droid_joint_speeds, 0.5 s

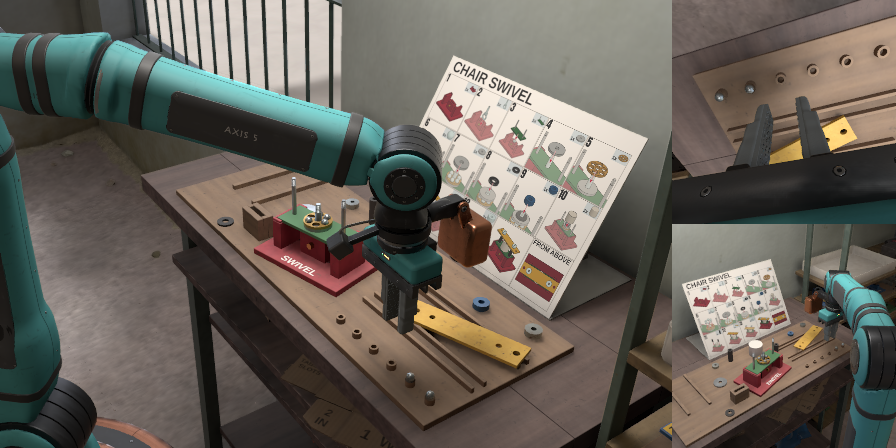R joints 49 -4 109 1 75 -39, 425 -411 95, 1 1 -100, 17 98 1, 24. Camera -212 -989 757, 57 63 -52, 74 -67 0

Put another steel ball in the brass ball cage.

[0.09, 0.05, 0.03, 0.00, -0.08, -0.14, 0.78]
